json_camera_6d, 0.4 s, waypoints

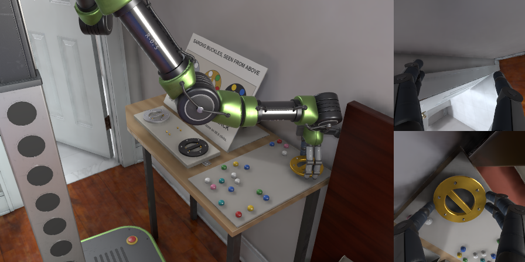R 335 97 1165, 1 84 53, -3 53 -84, 95, tips 0 -56 145, 12 56 147, -12 56 146. L -298 -568 1791, 9 15 98, 16 97 -16, 126, tips 0 75 145, 12 -74 147, -12 -74 147. Base. Camera 749, -1 -84 -54
{"right": {"position": [0.335, 0.097, 1.165], "rotation": [1.000, 0.010, -0.030, -0.030, 0.535, -0.844], "gripper": 0.095, "thumb": [0.000, -0.056, 0.145], "index": [0.012, 0.056, 0.147], "middle": [-0.012, 0.056, 0.146]}, "left": {"position": [-0.298, -0.568, 1.791], "rotation": [0.983, -0.174, -0.063, 0.161, 0.973, -0.164], "gripper": 0.126, "thumb": [0.000, 0.075, 0.145], "index": [0.012, -0.074, 0.147], "middle": [-0.012, -0.074, 0.147]}, "base": [0.000, 0.000, 0.000]}

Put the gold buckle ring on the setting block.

{"right": {"position": [0.258, 0.065, 1.150], "rotation": [1.000, 0.010, -0.027, -0.028, 0.537, -0.843], "gripper": 0.080, "thumb": [0.000, -0.048, 0.146], "index": [0.012, 0.050, 0.147], "middle": [-0.012, 0.051, 0.147]}, "left": {"position": [-0.299, -0.568, 1.790], "rotation": [0.983, -0.172, -0.063, 0.160, 0.974, -0.159], "gripper": 0.126, "thumb": [0.000, 0.075, 0.145], "index": [0.012, -0.074, 0.147], "middle": [-0.012, -0.074, 0.147]}, "base": [0.000, 0.000, 0.000]}
